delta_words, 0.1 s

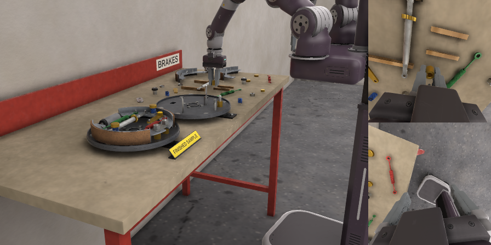R 581 261 1851, -1 100 0, 100 1 6, 94. L 127 377 1653, -2 100 1, 90 2 -43, 19. Base. Camera 1269, -1 32 95, 100 2 0

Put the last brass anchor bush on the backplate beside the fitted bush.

R near 1 tipaway 0 L left 2 up 24 near 43 ccw 7 close 19 B500500500
